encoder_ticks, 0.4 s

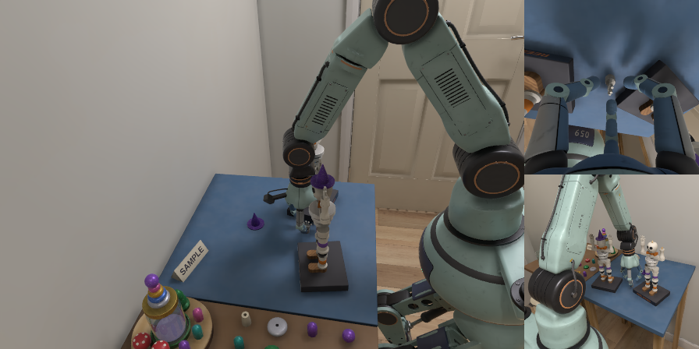R joints -2 18 125 -10 30 106, 353 -6 839, -5 -8 -100, -9 -99 8, 40, tips 0 -28 146, 24 14 146, -24 14 147. Torso joints 225. Base. Camera 241 736 1549, 23 -78 -59, -97 -23 -8
2025,2257,3470,1937,2389,3256,40,0,-28,146,24,14,146,-24,14,147,225,0,0,2048

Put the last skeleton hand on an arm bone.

2025,2293,3472,1923,2350,3270,40,0,-28,146,24,14,146,-23,14,146,225,0,0,2048
